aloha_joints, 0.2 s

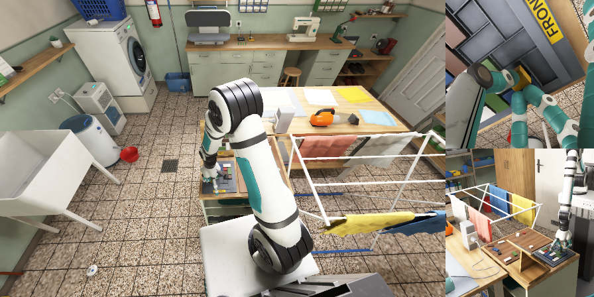R joints -17 38 121 0 21 -62, 470 124 52, 0 0 -100, 20 98 0, 11, tips 0 -15 146, 92 -30 144, 6 11 145, -8 11 146, -89 -29 145. Torso joints 805. Base. Camera 16 170 885, 61 -15 -78, -24 -97 0
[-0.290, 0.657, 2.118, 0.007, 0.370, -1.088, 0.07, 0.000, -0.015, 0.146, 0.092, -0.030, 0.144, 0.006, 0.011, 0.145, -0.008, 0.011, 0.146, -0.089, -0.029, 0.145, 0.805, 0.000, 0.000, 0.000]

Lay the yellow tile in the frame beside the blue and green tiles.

[-0.289, 0.662, 2.114, 0.008, 0.369, -1.085, 0.00, 0.000, -0.006, 0.141, 0.090, -0.029, 0.145, 0.003, 0.004, 0.142, -0.003, 0.004, 0.141, -0.089, -0.029, 0.145, 0.804, 0.000, 0.000, 0.000]
